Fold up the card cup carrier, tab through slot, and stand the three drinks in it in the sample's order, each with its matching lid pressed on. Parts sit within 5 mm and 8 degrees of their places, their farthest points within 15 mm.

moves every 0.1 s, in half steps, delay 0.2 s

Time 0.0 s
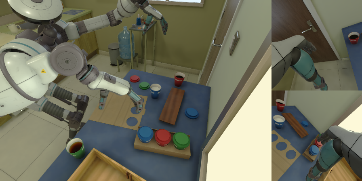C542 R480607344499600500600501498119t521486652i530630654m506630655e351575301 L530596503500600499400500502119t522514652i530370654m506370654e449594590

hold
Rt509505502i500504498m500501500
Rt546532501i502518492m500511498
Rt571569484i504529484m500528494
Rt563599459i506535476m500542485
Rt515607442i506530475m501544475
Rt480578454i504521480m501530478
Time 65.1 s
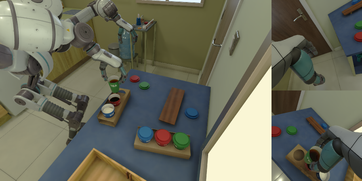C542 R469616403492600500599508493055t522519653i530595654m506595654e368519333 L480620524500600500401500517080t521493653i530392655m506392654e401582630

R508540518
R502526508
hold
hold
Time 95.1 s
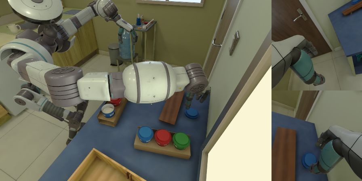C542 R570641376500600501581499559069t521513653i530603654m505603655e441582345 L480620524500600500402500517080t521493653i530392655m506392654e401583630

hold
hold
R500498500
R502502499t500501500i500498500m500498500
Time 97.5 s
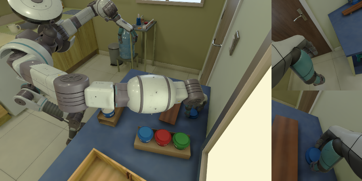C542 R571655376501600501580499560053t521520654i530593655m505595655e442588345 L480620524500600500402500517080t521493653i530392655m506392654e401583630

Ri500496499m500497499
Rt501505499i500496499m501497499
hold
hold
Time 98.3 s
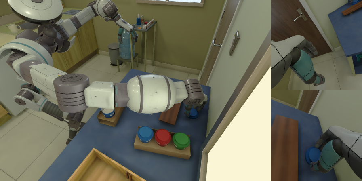C542 R571654376500600501580499560053t522520653i530592654m506595655e441587345 L480620524500600500402500517080t521493653i530392655m506392654e401583630

R476418497500506500500
R457416497500510500500
R432428496500512500500
R413442496500516500500
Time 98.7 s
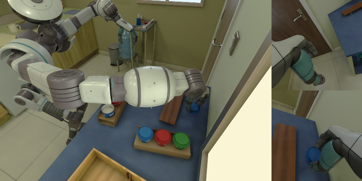C542 R568639376501600501582499558053t522520653i530592654m506595655e436578340 L480620524500600500402500517080t521493653i530392655m506392654e401583630

R399462492500520500500
R391474493501522502500
R386486492503522501500
R385490494503520501500
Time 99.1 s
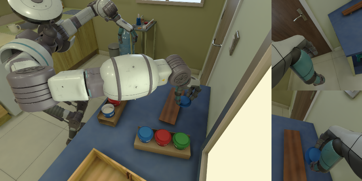C542 R550629374502600500588499547053t522520653i530592654m506595655e417567326 L480620524500600499402500517080t521493653i530392655m506392654e401583630

R384492493501522502500
R382492493501522502500e402506447
R382492493501522502500e404522449
R384494491501522502500e408532454
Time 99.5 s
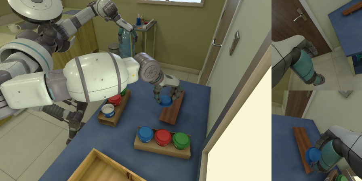C542 R526627373502600500595498532053t522520653i530592654m506595655e395565314 L480620524500600499402500517080t521493653i530392655m506392654e401583630

R384492491501522504500e409540457
R384494491499522504500
R384492493499522503500
R384492493499522503500
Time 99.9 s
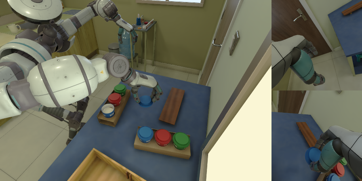C542 R501625372502600501599498516053t522520653i530592654m506595655e375574304 L480620524500600499402500517080t521493653i530392655m506392654e401583630

R388492491501522504500
R396494491499522504500
R410496493499518504500
R429496493499514504500
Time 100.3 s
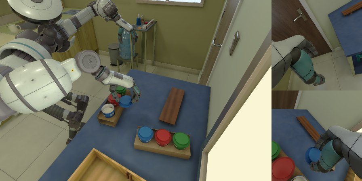C542 R478623371502600501600498500053t522520653i530592654m506595655e359589299 L480620524500600499402500517080t521493653i530392655m506392654e401583630

R460498494
R486498496
R499500498499500503500
R502500499499500503500
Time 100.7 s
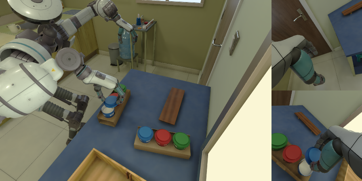C542 R465623370502600501600498492053t522520653i530592654m506595655e354597298 L480620524500600500401500517080t521493653i530392655m506392654e401582630

R499502498
R487516500
R477532501
R471542503
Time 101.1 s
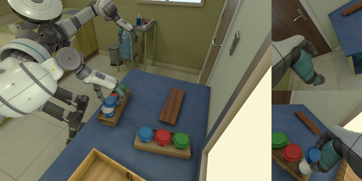C542 R465623370501600500600499492053t522520653i530592654m506595655e353597298 L480620524500600500401500517080t521493653i530392655m506392654e401582630

R475544502
R484540501
R494534500502500499500
R498528501
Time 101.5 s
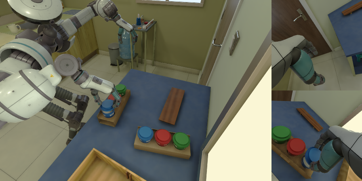C542 R460632370501600500600499492053t522520653i530592654m506595655e349606298 L480620524500600500402500517080t521493653i530392655m506392654e401582630

R500524500
R500524500
R500532500
R501542497
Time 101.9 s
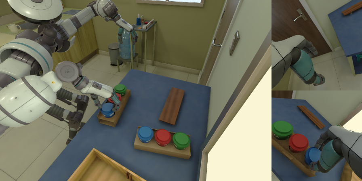C542 R459636370501600501600499492053t522520653i530592654m506595655e347608298 L480620524500600500402500517080t521493653i530392655m506392654e401582630

R501550497
R501550497
hold
hold
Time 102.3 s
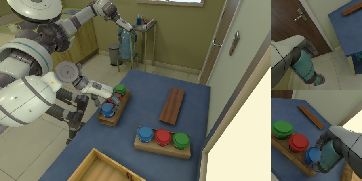C542 R459636371502600501600498492053t521521652i530593654m506595654e347608298 L479620524500600499402500517080t521493653i530392655m506392654e401582630

R501530497
R501510497
R501496497
R499484498
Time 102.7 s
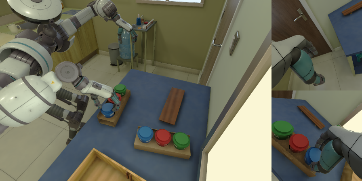C542 R459636371501600501600499492053t521520652i530593654m506595654e348608298 L480620524500600500401500517080t521493653i530392655m506392654e401583630

R500484500
R500488500
hold
hold
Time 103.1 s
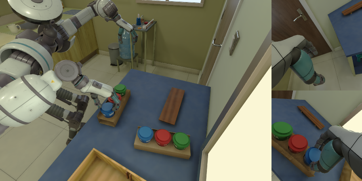C542 R459634370501600501600499492053t522520653i530592654m506595655e348607298 L480620524500600500401500517080t521493653i530392655m506392654e401582630

R500500500
hold
R500502500
R500506500
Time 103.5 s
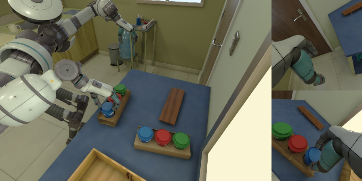C542 R459634370501600501600499492053t522520653i530592654m506595655e348607298 L480620524500600500402500517080t521493653i530392655m506392654e401582630

R502510499t499505500i500497500
R502510499
R501508497
hold
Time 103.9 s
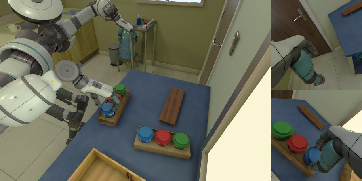C542 R460635370501600501600499492053t521520653i530592654m506595655e348608298 L480620524500600500402500517080t521493653i530392655m506392654e401582630

hold
hold
Ri500498500
Rt500502500i500499500m500499500
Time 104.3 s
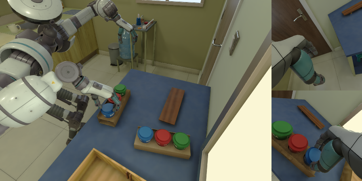C542 R460636370501600501600499492053t521521653i530592654m506595655e348608298 L480620524500600500402500517080t521493653i530392655m506392654e401582630

Rt500499500i500501500m500501500
hold
R500502500t500499500i500501500m500501500
Rt500498500i500501500m500502500
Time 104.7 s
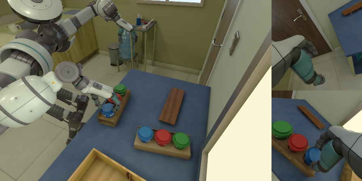C542 R460636370501600501600499492054t521520653i530593654m506595655e348608298 L480620524500600500402500517080t521493653i530392655m506392654e401582630

Rt500496500i500503500m500503500
Rt500492500i500509500m500506500
Rt501488500i500514500m500509500
Rt501485500i500514500m500510500
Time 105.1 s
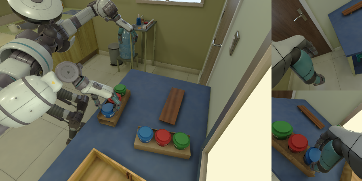C542 R460636370501600501600499492058t521518653i530595654m506598655e348608298 L480620524500600500402500517080t521493653i530392655m506392654e401582630

Rt501493500i500507500m500506500
Rt500499500
Ri499499500
R500498500t500502500
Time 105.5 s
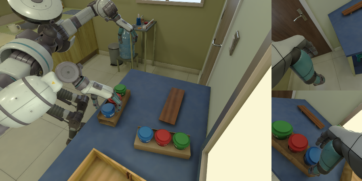C542 R460636370501600501600499492083t521505653i530609654m506608655e348608298 L480620524500600500402500517080t521493653i530392655m506392654e401582630

R500494500
R500480500
R500464500
R500440500
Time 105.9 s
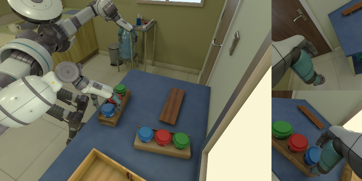C542 R460635370501600501600499492080t522507653i529608654m506608655e348608298 L480620524500600500402500517080t521493653i530392655m506392654e401582630

R501420502
R501414502
R501424502
R498454501
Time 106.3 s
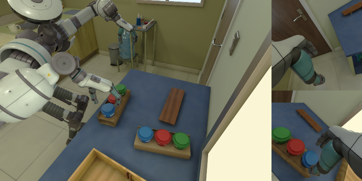C542 R460622370501600501600499492080t522507653i529608654m506608655e351600298 L480620524500600500402500517080t521493653i530392655m506392654e401582630

hold
hold
R502500499
hold
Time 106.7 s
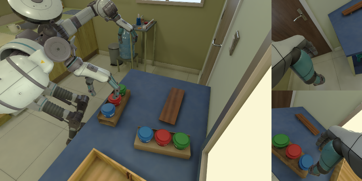C542 R459614370501600501600499492080t522507653i529608654m506608655e352597298 L480620524500600500402500517080t521493653i530392655m506392654e401582630

R500500500
hold
hold
hold
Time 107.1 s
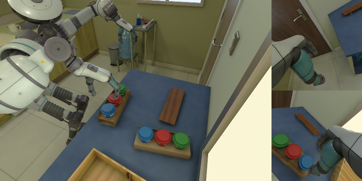C542 R460614370501600501600499492080t522507653i529608654m506608655e352597298 L480620524500600500402500517080t521493653i530392655m506392654e401582630

hold
hold
hold
hold
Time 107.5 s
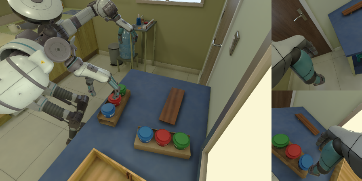C542 R460614370501600501600499492080t522507653i529608654m506608655e352597298 L480620524500600500402500517080t521493653i530392655m506392654e401582630

hold
hold
hold
hold
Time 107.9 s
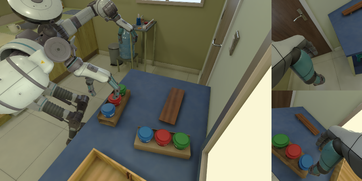C542 R460614370501600501600499492080t522507653i529608654m506608655e352597298 L480620524500600500402500517080t521493653i530392655m506392654e401582630

hold
hold
hold
hold
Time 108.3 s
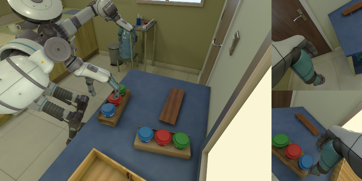C542 R460614370501600501600499492080t522507653i529608654m506608655e352597298 L480620524500600500402500517080t521493653i530392655m506392654e401582630

done
